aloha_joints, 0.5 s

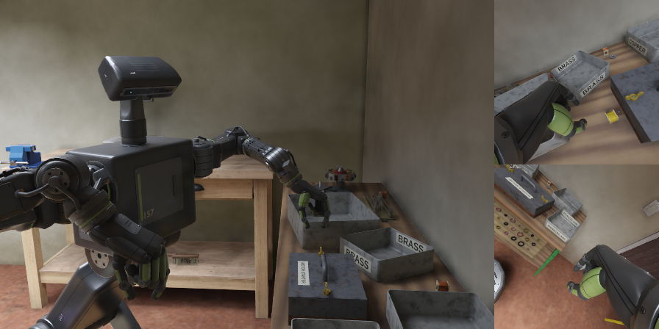R joints 91 95 -68 132 101 -71 10, 338 -310 215, -1 0 -100, 87 50 -1, 13, tips 15 27 124, 15 67 126, 7 43 74, -10 40 66, -21 39 60. L joints 87 105 -91 141 54 -61 84, 352 376 114, 16 -24 -96, -83 -55 0, 19, tips 15 -23 124, 16 -71 125, 6 -43 74, -10 -40 66, -22 -39 60. Torso joints 373. Base. Camera 821 -770 562, -51 83 -21, 85 52 -2
[1.510, 1.834, -1.589, 2.454, 0.943, -1.073, 1.472, 0.20, 0.015, -0.023, 0.124, 0.016, -0.071, 0.125, 0.006, -0.043, 0.074, -0.010, -0.040, 0.066, -0.022, -0.039, 0.060, 1.594, 1.656, -1.183, 2.301, 1.755, -1.246, 0.170, 0.14, 0.015, 0.027, 0.124, 0.015, 0.067, 0.126, 0.007, 0.043, 0.074, -0.010, 0.040, 0.066, -0.021, 0.039, 0.060, 0.373, 0.000, 0.000, 0.000]

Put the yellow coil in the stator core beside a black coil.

[1.398, 1.584, -1.716, 2.484, 0.598, -1.118, 1.889, 0.20, 0.016, -0.023, 0.124, 0.015, -0.070, 0.125, 0.006, -0.044, 0.074, -0.010, -0.040, 0.066, -0.021, -0.039, 0.059, 1.594, 1.657, -1.183, 2.302, 1.755, -1.246, 0.170, 0.14, 0.015, 0.027, 0.124, 0.016, 0.067, 0.126, 0.007, 0.043, 0.074, -0.010, 0.040, 0.066, -0.022, 0.039, 0.060, 0.373, 0.000, 0.000, 0.000]
